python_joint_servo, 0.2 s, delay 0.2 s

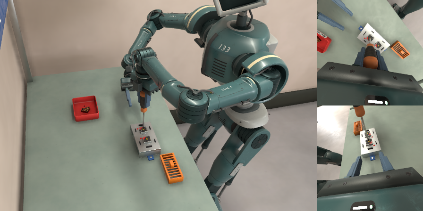R joints 56 65 -84 109 -49 36 -80, 395 -127 98, 7 86 -50, 100 -9 0, 51. L joints 93 16 -89 100 -87 91 -72, 404 -3 200, -1 -2 -100, -40 91 -1, 29. Torso joints 410. Base. Camera 726 953 1000, -29 -72 -63, -94 34 4
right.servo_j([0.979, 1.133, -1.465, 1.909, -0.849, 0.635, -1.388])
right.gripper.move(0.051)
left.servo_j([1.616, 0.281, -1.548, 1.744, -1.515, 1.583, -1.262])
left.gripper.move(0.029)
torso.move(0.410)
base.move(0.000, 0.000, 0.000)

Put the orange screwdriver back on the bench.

right.servo_j([1.037, 1.196, -1.359, 1.959, -0.752, 0.672, -1.324])
right.gripper.move(0.062)
left.servo_j([1.648, 0.280, -1.522, 1.740, -1.480, 1.613, -1.172])
left.gripper.move(0.000)
